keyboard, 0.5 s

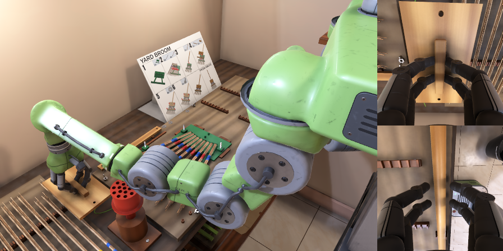R 386 697 1005, 0 100 0, 77 0 -64, 34, tips 18 -25 146, 18 25 147, -18 25 147, -18 -25 147. L -353 654 583, 0 100 0, -64 0 -77, 12, tips 18 13 146, 18 -14 146, -18 -14 146, -18 13 146. Base. Camera 748, -1 60 80, 100 2 0

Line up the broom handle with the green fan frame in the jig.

R> a1 f8 L> x11
